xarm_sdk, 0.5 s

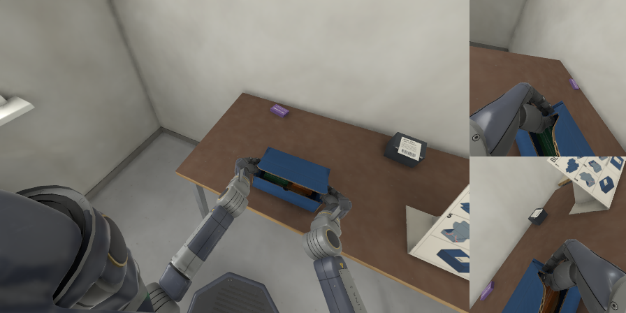R 501 -184 906, 89 32 -33, 26 -94 -23, 2, tips 13 34 125, 17 49 125, 4 53 125, -13 52 122, -27 48 109. L 541 59 904, 72 -62 -33, -57 -79 24, 2, tips 13 -35 125, 20 -51 125, 4 -55 125, -13 -53 122, -25 -48 108. Base. Camera 103 22 1482, 59 18 -78, 30 -96 0
right.set_servo_cartesian([501.4, -183.8, 906.1, -145.2, -66.3, -17.2])
right.set_gripper_position(15)
right.move_thumb(12.6, 34.4, 124.6)
right.move_index(17.2, 49.3, 124.9)
right.move_middle(4.1, 52.9, 125.0)
right.move_ring(-13.1, 52.1, 122.0)
right.move_little(-26.7, 48.2, 108.6)
left.set_servo_cartesian([541.5, 59.3, 904.1, 144.5, -66.0, -2.7])
left.set_gripper_position(20)
left.move_thumb(12.7, -35.4, 125.0)
left.move_index(20.1, -50.8, 125.5)
left.move_middle(3.8, -54.6, 124.9)
left.move_ring(-12.7, -53.5, 121.7)
left.move_little(-24.7, -48.4, 108.0)
base.move(0.0, 0.0, 0.0)

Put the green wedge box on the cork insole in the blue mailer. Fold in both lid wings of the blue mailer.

right.set_servo_cartesian([500.7, -182.2, 903.3, -143.7, -65.3, -17.4])
right.set_gripper_position(36)
right.move_thumb(12.6, 31.3, 124.9)
right.move_index(17.2, 52.7, 125.2)
right.move_middle(4.0, 55.9, 125.0)
right.move_ring(-12.8, 55.1, 122.1)
right.move_little(-27.4, 50.2, 108.6)
left.set_servo_cartesian([541.3, 58.4, 902.5, 143.8, -65.3, -3.0])
left.set_gripper_position(59)
left.move_thumb(12.9, -33.5, 124.9)
left.move_index(19.6, -53.6, 125.7)
left.move_middle(3.6, -57.7, 125.0)
left.move_ring(-12.9, -56.6, 121.8)
left.move_little(-25.5, -50.7, 108.3)
base.move(-0.1, 0.0, 0.0)
